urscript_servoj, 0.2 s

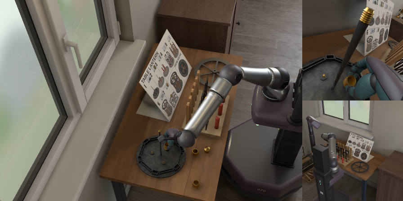R joints -42 59 25 57 -59 87 146, 526 423 52, 24 10 -97, 39 -92 0, 22, tips 15 26 124, 24 63 126, 6 64 125, -10 43 56, -22 42 51. Torso joints 487. Base. Camera 236 1417 1631, 22 -61 -77, -96 -28 -5
servoj([-0.7415, 1.0329, 0.4443, 1.0011, -1.0383, 1.5121, 2.5426])
rq_move(196)
set_thumb([0.015, 0.026, 0.124])
set_index([0.024, 0.063, 0.126])
set_middle([0.006, 0.064, 0.125])
set_ring([-0.010, 0.043, 0.056])
set_little([-0.022, 0.042, 0.051])
set_torso([0.487])
set_base([0.000, 0.000, 0.0000])

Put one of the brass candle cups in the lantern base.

servoj([-0.7441, 1.0345, 0.4437, 0.9857, -1.0309, 1.5266, 2.5444])
rq_move(235)
set_thumb([0.017, 0.041, 0.120])
set_index([0.023, 0.056, 0.124])
set_middle([0.006, 0.058, 0.123])
set_base([0.000, 0.000, 0.0003])
